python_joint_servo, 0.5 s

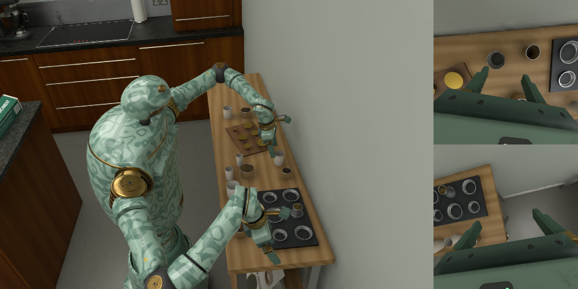R joints 80 62 -55 117 114 -115 -103, 502 -296 184, 38 7 -92, 18 -98 0, 110. L joints 115 50 -113 106 -116 81 26, 528 246 101, 24 -4 -97, -13 -99 0, 71. Torso joints 310. Base. Camera 453 -898 1028, -12 78 -62, 99 10 -6
right.servo_j([1.400, 1.081, -0.954, 2.036, 1.993, -2.003, -1.806])
right.gripper.move(0.110)
left.servo_j([2.001, 0.872, -1.965, 1.857, -2.027, 1.406, 0.454])
left.gripper.move(0.071)
torso.move(0.310)
base.move(0.000, 0.000, 0.000)

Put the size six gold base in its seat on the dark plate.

right.servo_j([1.392, 1.080, -0.955, 2.034, 1.984, -1.997, -1.810])
left.servo_j([2.051, 1.162, -2.052, 1.852, -2.010, 1.449, 0.221])
torso.move(0.312)
